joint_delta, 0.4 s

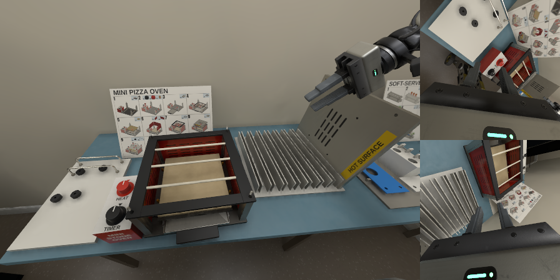R joints 116 79 -99 92 -46 87 24, 417 -325 1177, 12 67 -74, 4 74 67, 32. L joints 81 107 -64 112 -59 83 -137, 323 415 1135, 31 -40 -86, 48 -72 50, 43. Torso joints 464. Base. Head -8 42. Camera 123 -12 1344, 74 -10 -67, -14 -99 0

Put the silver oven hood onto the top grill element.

R563383490270330678402500 B500500500 E500499
